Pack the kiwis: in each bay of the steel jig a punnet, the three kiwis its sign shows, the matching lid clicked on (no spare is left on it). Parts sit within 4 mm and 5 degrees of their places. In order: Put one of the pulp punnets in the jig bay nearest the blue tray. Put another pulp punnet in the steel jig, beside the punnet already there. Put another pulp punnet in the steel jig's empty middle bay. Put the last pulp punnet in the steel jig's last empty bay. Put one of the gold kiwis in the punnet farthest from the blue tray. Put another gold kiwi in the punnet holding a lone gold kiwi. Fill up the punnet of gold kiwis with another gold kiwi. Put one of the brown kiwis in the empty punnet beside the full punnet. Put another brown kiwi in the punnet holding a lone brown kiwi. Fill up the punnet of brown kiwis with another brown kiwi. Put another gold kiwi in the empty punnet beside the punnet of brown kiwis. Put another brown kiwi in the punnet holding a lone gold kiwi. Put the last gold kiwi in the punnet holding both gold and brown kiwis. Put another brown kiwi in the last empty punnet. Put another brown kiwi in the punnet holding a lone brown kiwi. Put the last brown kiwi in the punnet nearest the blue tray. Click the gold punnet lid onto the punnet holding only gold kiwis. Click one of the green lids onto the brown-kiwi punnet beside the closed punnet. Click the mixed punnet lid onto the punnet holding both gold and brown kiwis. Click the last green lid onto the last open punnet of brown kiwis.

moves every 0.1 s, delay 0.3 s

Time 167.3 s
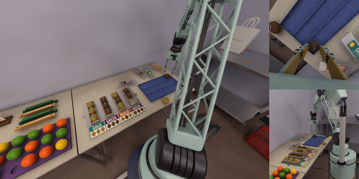C546 R592644448500600499409500542057e569477366 E470546

hold
R500500500500500500482
hold
hold
hold
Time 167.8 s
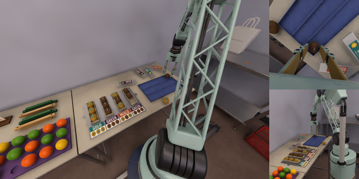C546 R592646448500600500409500542057e570478368 E470546

hold
hold
hold
R500500500500500500496
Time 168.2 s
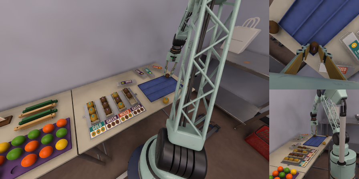C546 R592646448500600500409500542042e570478368 E470546

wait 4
R500491500
R499480499
R494468494500498500500
R487464488500496500500
R476471478500493500500
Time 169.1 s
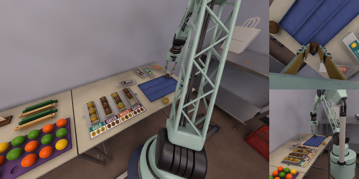C546 R592645448500600500409500542041e569477367 E470546

R466484470499491500500
R461494466499489500500
R461498465499489501500
R461499464498489502500
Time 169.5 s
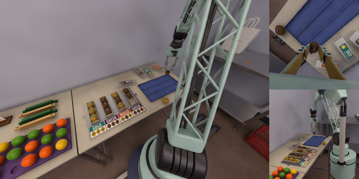C546 R588632445500600501408500538041e564468356 E470546

R461500464498489502500
R461500465498489501500
R462500465498489501500
R461500465498489501500
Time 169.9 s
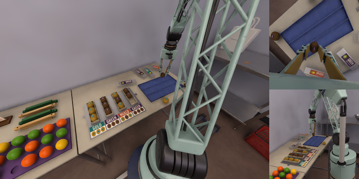C546 R569629428501600502402501520041e554460345 E470546

R461500465498489502500
R461500465498489502500
R461500465498489502500
R460500465498488502500
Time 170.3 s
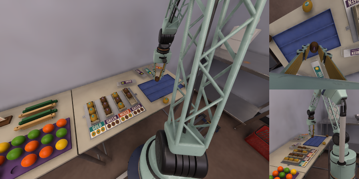C546 R554629414502600502400502506041e545454335 E470546

R461500465498488502500
R461500465498489502500
R461500465499489502500
R461501465499489502500
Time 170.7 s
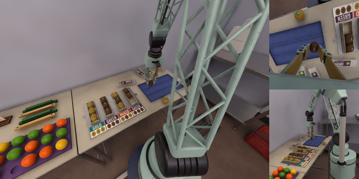C546 R537629399502600501401502488041e537450326 E470546

R461501464498489502500
R461503465497489503500
R462506466497489503500
R467512471498491503500
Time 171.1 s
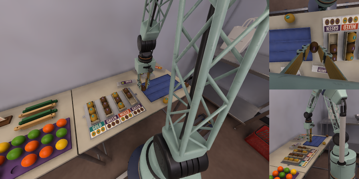C546 R520629383502600502404503471041e530446316 E470546

R473516476498493502500
R484516486498496502500
R494513494498498502500
R499508499
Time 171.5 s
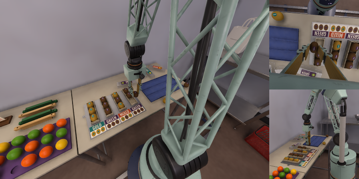C546 R501632367502600502411502455041e522446310 E470546

hold
R500501501
hold
hold
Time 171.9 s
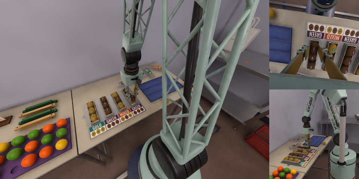C546 R497637362500600500413500451041e518447315 E470546

hold
R499505500
R499510500500499500500
R500513500
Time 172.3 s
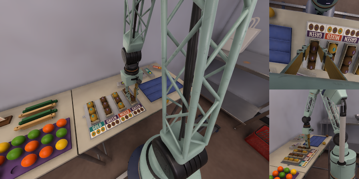C546 R497638363500600500413500451041e518448315 E470546

R501511499
R500509500
R500505500500500500516
R500502500
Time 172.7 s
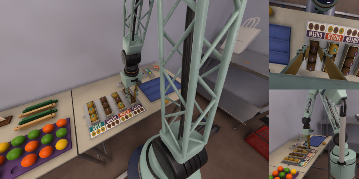C546 R497642363500600500413500450041e516449319 E470546

hold
hold
hold
hold
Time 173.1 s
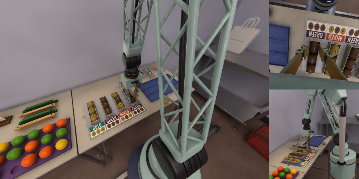C546 R497644363500600500413500450054e515451322 E470546

hold
hold
R500490500
R501480502500500500511
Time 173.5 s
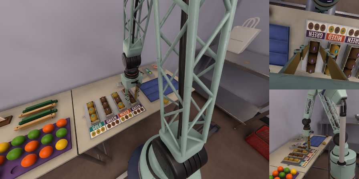C546 R497644363500600500413500450057e515450322 E470546

R506472513
R511472527500501500500
R517479539
R520489548500501500500
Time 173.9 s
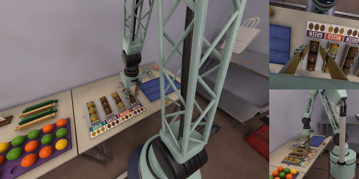C546 R497641363500600500413500450057e518448317 E470546

R522497553500501499500
R522500551
R522501552501502498500
R523501551
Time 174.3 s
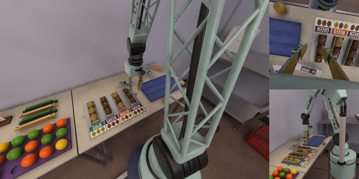C546 R502631376499600500413499451068e524447317 E470546

R523501551502501499500
R522501551503501499500
R522501551
R522501551502501498500
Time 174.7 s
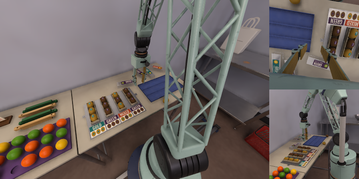C546 R513630401499600498412498453068e528453331 E470546

R522501552
R522501552502502499500
R523501551
R523502551
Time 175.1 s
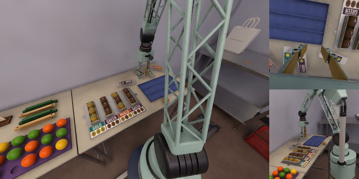C546 R523630423499600498411498454068e532459345 E470546

R522503551502501499500
R521505551
R520509545503501499500
R517513537
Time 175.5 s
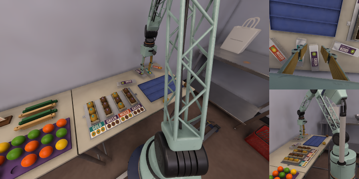C546 R532630445499600498410498455068e537468359 E470546

R510515523
R505514511
R502508504
R501504502
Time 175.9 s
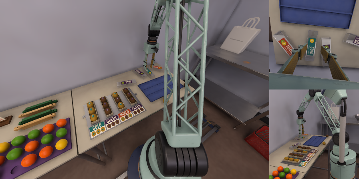C546 R540633465499600498410498457068e541478372 E470546

hold
hold
hold
R500509500500501500500
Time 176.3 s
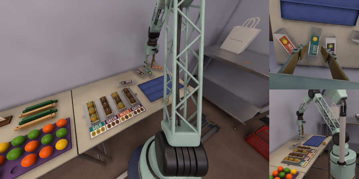C546 R542637468499600499410499457068e541480375 E470546

R500518500
R500525500
R501526499
R500521500
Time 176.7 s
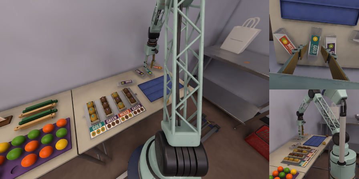C546 R542638468500600500410500457068e541481375 E470546

R500513500
R500505500
hold
hold
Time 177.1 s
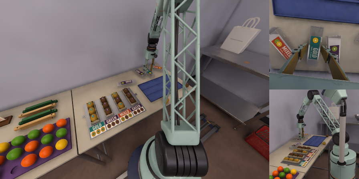C546 R542649468500600500410500457068e541486380 E470546

R500499500500500500478
hold
hold
hold
hold
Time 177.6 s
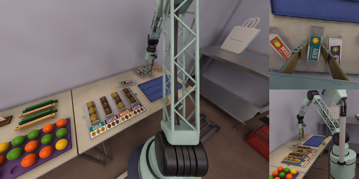C546 R542651468500600500410500457068e541486381 E470546

hold
hold
hold
R500491500500500500496
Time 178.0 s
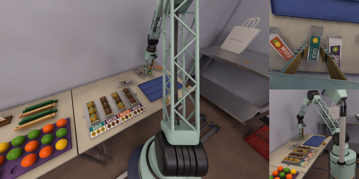C546 R542651468500600500410500457050e541486381 E470546

R499479499
R496465495
R491460490
R480465479
